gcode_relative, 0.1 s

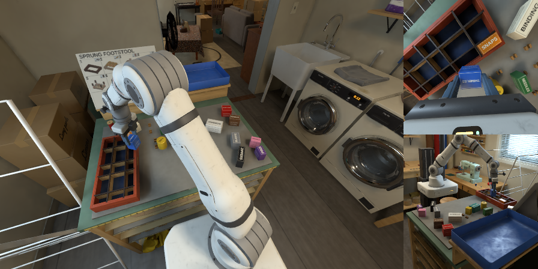R 575 296 152, 4 6 -100, 85 -53 0, 50. Base. Camera -1 127 715, 65 -20 -73, -30 -95 0

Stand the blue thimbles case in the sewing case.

G91 G1 X-10.0 Y19.3 Z0.0 A0.2 B-0.1 C4.1 S46.5
